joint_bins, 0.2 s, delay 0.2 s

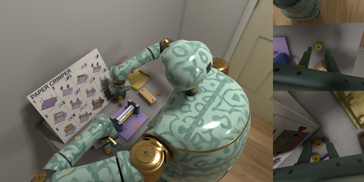R joints 86 22 -98 90 105 -92 -52, 495 -80 15, 0 0 -100, -51 -86 0, 37. L joints 92 55 -106 138 98 -94 98, 324 205 55, 0 0 -100, 27 96 0, 37. Torso joints 286. Base. Camera -37 448 996, 39 -50 -78, -78 -62 1

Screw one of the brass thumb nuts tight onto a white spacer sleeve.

133 129 129 131 134 124 131 27 128 128 128 128 128 128 128 86 128 128 128 128
